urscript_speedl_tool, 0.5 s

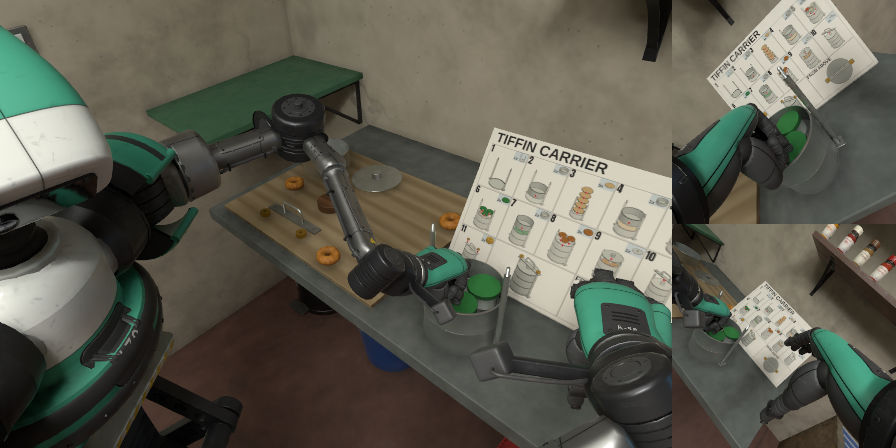R 220 427 319, 14 92 36, 34 -39 86, 96, tips 15 -12 123, 21 106 124, 4 106 125, -13 107 122, -28 104 102. L 142 594 549, 23 96 18, -75 29 -59, 0, tips 21 -44 80, 17 -47 124, 6 -43 74, -10 -40 66, -22 -39 60. Base. Camera 706, -6 60 80, 99 10 0

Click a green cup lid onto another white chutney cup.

speedl(in_tool([0.000, 0.000, 0.000, 0.00, 0.00, 0.00]), a=5) # right
rq_move(0) # right
set_thumb([0.000, 0.000, 0.000]) # right
set_index([0.000, 0.000, 0.000]) # right
set_middle([0.000, 0.000, 0.000]) # right
set_ring([0.000, 0.000, 0.000]) # right
set_little([0.000, 0.000, 0.000]) # right
speedl(in_tool([0.012, -0.004, -0.070, 0.07, -0.02, -0.02]), a=5) # left
rq_move(255) # left
set_thumb([0.000, 0.000, 0.000]) # left
set_index([-0.001, -0.003, 0.001]) # left
set_middle([0.000, 0.000, 0.000]) # left
set_ring([0.000, 0.000, 0.000]) # left
set_little([0.000, 0.000, 0.000]) # left
set_base([0.000, 0.000, 0.000])
